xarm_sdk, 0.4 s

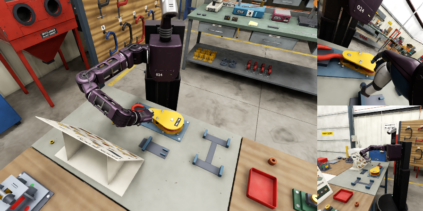R 378 -99 130, -26 10 -96, -54 81 23, 42, tips 12 2 98, 13 76 99, 5 36 63, -8 34 55, -18 33 50. Base. Camera 923 -47 787, -71 1 -71, 0 100 2
arm.set_servo_cartesian([378.1, -99.0, 130.0, 166.6, -8.7, -144.0])
arm.set_gripper_position(439)
arm.move_thumb(12.4, 1.9, 98.2)
arm.move_index(12.9, 76.0, 99.3)
arm.move_middle(5.2, 36.4, 62.5)
arm.move_ring(-8.0, 33.7, 55.0)
arm.move_little(-17.8, 32.5, 50.2)
base.move(0.0, 0.0, 0.0)

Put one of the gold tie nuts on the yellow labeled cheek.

arm.set_servo_cartesian([377.7, -98.5, 130.3, 166.7, -8.7, -144.1])
arm.set_gripper_position(442)
arm.move_thumb(12.5, 1.9, 98.2)
arm.move_index(13.1, 76.3, 99.4)
arm.move_middle(5.2, 36.4, 62.6)
arm.move_ring(-8.0, 33.8, 54.3)
arm.move_little(-17.7, 32.5, 50.3)
base.move(3.9, -23.3, 2.1)
